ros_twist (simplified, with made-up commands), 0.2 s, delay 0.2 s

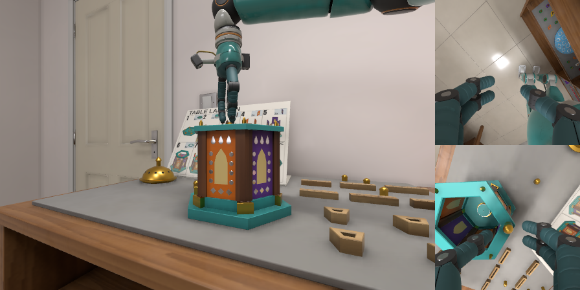R 552 -237 191, -1 -1 -100, 94 -33 0, 41, tips 0 -29 145, 12 28 146, -12 29 146. L 327 323 235, 0 0 -100, 0 -100 0, 35, tips 0 27 145, 12 -25 146, -12 -25 146. Base. Head -25 0. Camera 180 -38 123, 91 -42 0, -42 -91 0

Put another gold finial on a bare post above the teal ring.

right_twist: {linear: {x: 0.086, y: 0.143, z: -0.005}, angular: {x: -0.03, y: -0.07, z: 0.73}}
right_gripper: {position: 0.029}
right_thumb: {thumb_x: 0.000, thumb_y: 0.028, thumb_z: -0.005}
right_index: {index_x: 0.000, index_y: -0.021, index_z: -0.005}
right_middle: {middle_x: 0.000, middle_y: -0.017, middle_z: 0.000}
left_twist: {linear: {x: 0.000, y: 0.000, z: 0.000}, angular: {x: 0.00, y: 0.00, z: 0.00}}
left_gripper: {position: 0.036}
left_thumb: {thumb_x: 0.000, thumb_y: 0.000, thumb_z: 0.000}
left_index: {index_x: 0.000, index_y: 0.000, index_z: 0.000}
left_middle: {middle_x: 0.000, middle_y: 0.000, middle_z: 0.000}
cmd_vel: {linear: {x: 0.000, y: 0.000}, angular: {z: 0.00}}
head: {pan: 0.00, tilt: 0.00}
